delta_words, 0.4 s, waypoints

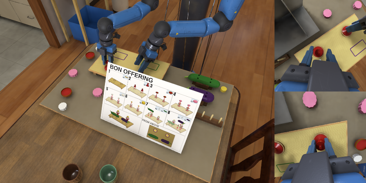R -191 777 787, -8 99 -15, -90 0 44, 30. L -13 725 704, -48 86 -17, -33 0 94, 46. Base. Camera 1595, -3 80 60, 100 3 0

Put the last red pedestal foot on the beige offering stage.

R down 3 tipaway 0 close 6 B500500500
